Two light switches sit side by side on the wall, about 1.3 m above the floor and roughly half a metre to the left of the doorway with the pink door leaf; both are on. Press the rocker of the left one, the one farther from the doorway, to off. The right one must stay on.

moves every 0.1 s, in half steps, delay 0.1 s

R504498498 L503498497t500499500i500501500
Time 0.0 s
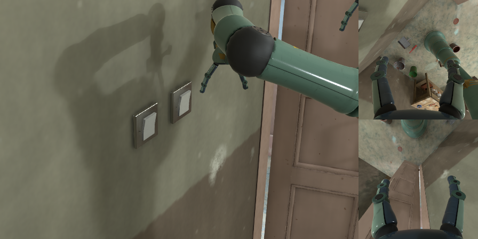C527 R604606579500600500402500480083t500451596i500549597e664574562 L523633552500600500598500520083t500550596i500451597e530589488

L498500493505496504500t500490500i500512500
L489502485513490509500t500488500i500512500
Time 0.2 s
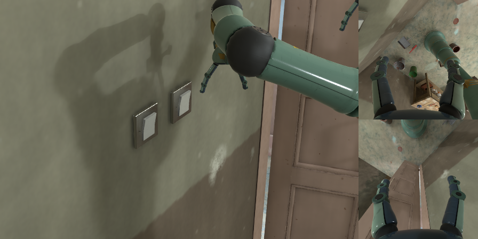C527 R604606579500600500402500480083t500451596i500549597e664574562 L523633552500600501598500521083t500549597i500452597e530589489

R504500495 L480506480524484513500t500489500i500511500
L476508479527482515500t500492499i500510499
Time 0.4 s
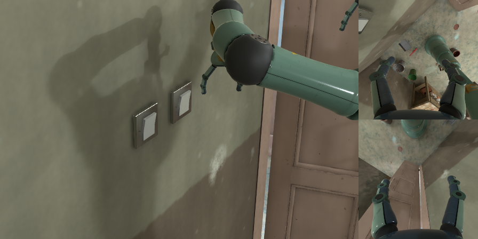C527 R604606579500600500402500480083t500451596i500549597e664574562 L521634551496600507597502526067t500539597i500462597e529591485

L477508480528482517500t500494500i500511500e505512454
L476508482528480517500t500495500i500511500e517480454
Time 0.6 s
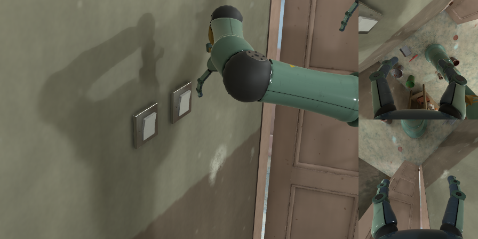C527 R604606579500600500402500480083t500450596i500549597e664574562 L517635549489598517594504533057t500535596i500467597e528597480

L477510480528480517500t500495500i500512500
L476512482528480517500t500494500i500512500
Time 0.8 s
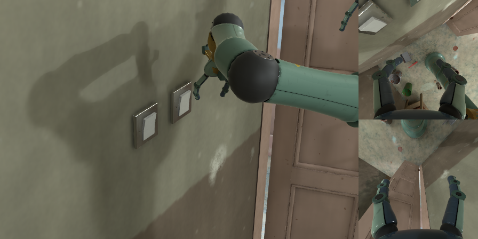C527 R604606579500600500402500480083t500450596i500549597e665574562 L514636547481595527591506541048t500532597i500473597e530594474

L473512482527480515500t500493500i500512500
L473510482527480515500t500492500i500512500
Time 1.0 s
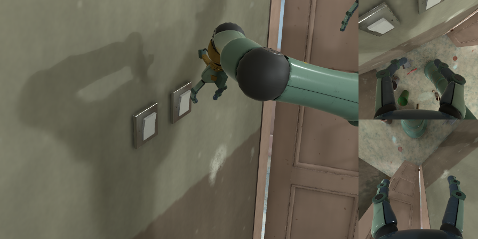C527 R604606579500600500402500480083t500451596i500549597e665574562 L511638546473590535587507548037t500528597i500480597e532591469

L473512485528480517500t500489500i500506500
L474514488528480517500t500488500i500506500
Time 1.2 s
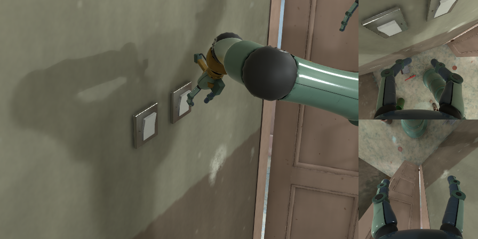C527 R604606579500600500402500480083t500450596i500549597e664574562 L507639544465584541583507556025t500523597i500487597e534589466

L474514490528480517500t500488500
L474516493528480517500t500495498i500510496
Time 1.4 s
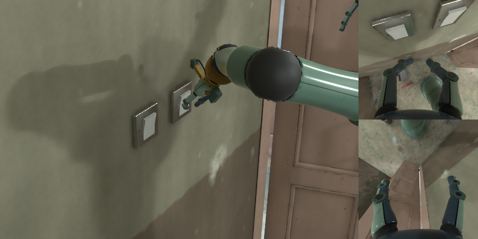C527 R604606579500600500402500480083t500450596i500549597e664574562 L505640543459579546579506561018t500517597i500489597e536589464

L479516497525482514500t500487494i500522488
L485514502521486513500t500496499i500506498
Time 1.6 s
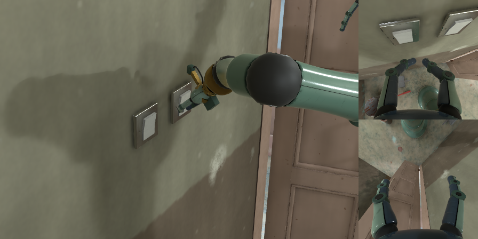C527 R604606579500600500402500480083t500450596i500549597e664574562 L501643543449569551573503568005t500511596i500495595e536591463

L492508503515490510500t500491497i500509496
Lt500502502i500491504
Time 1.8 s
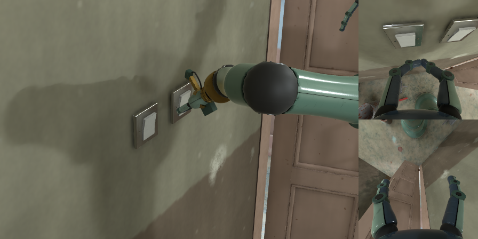C527 R604606579500600500402500480083t500450596i500549597e664574562 L499644544444563554569501572000t500508595i500500593e534594462

Lt500502501
hold
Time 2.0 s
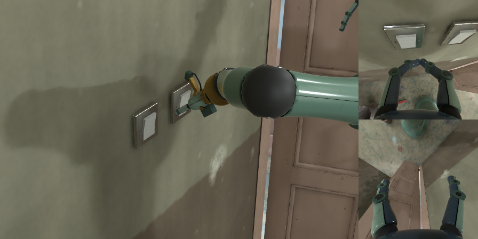C527 R604606579500600500402500480083t500450596i500549597e664574562 L498644544443562554569500573000t500508595i500497595e534595462

L503498497
hold
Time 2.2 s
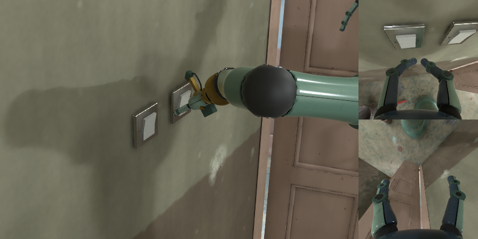C527 R604606579500600500402500480083t500450596i500549597e665574562 L499644544443562554569500573006t500509596i500493596e534595462

hold
L505496497
hold
